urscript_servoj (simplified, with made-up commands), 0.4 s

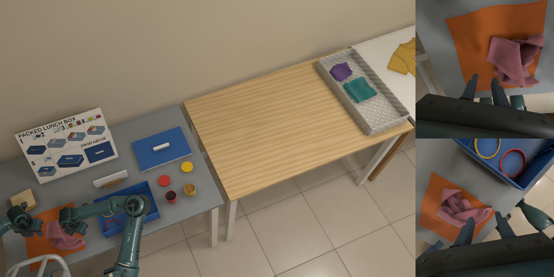R joints 117 33 -110 116 -74 72 -60, 396 -86 923, 7 7 -100, -67 -74 -10, 46. L joints 96 29 -91 95 -82 94 -132, 458 99 907, -6 2 -100, -31 -95 0, 30. Torso joints 300. Base. Camera -342 -445 2601, 50 -18 -85, -36 -93 -1
right: servoj([2.0447, 0.5718, -1.9203, 2.0165, -1.2972, 1.2541, -1.0555])
right: rq_move(149)
left: servoj([1.6745, 0.5023, -1.5840, 1.6520, -1.4308, 1.6429, -2.3081])
left: rq_move(185)
set_torso([0.300])
set_base([0.000, 0.000, 0.0000])

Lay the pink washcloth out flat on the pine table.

right: servoj([1.9531, 0.4732, -2.0179, 2.0584, -1.5058, 1.1086, -0.6053])
left: servoj([1.5697, 0.4095, -1.6391, 1.5373, -1.5262, 1.5599, -2.4491])
left: rq_move(192)
set_base([0.000, 0.000, -0.0002])
